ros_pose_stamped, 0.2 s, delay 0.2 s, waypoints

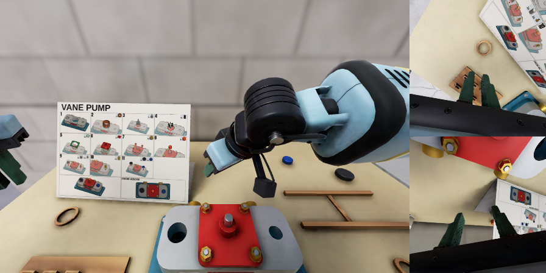R 513 -34 153, 43 27 -86, -55 84 -1, 52. L 441 386 186, 1 0 -100, 50 -87 0, 14. Base. Camera 236 0 408, 86 0 -51, 0 -100 0
right_pose: {position: {x: 0.5131, y: -0.0335, z: 0.1531}, orientation: {x: -0.276, y: 0.925, z: 0.071, w: 0.253}}
right_gripper: {position: 0.0519}
left_pose: {position: {x: 0.4410, y: 0.3860, z: 0.1859}, orientation: {x: 0.966, y: 0.258, z: 0.004, w: 0.001}}
left_gripper: {position: 0.0138}
base: {forward: 0.0000, left: 0.0000, turn_left: 0.000}

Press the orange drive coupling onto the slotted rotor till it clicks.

right_pose: {position: {x: 0.5551, y: -0.0407, z: 0.1382}, orientation: {x: -0.383, y: 0.863, z: 0.127, w: 0.305}}
left_pose: {position: {x: 0.4411, y: 0.3860, z: 0.1856}, orientation: {x: 0.966, y: 0.258, z: 0.002, w: 0.004}}
base: {forward: 0.0006, left: -0.0003, turn_left: 0.000}
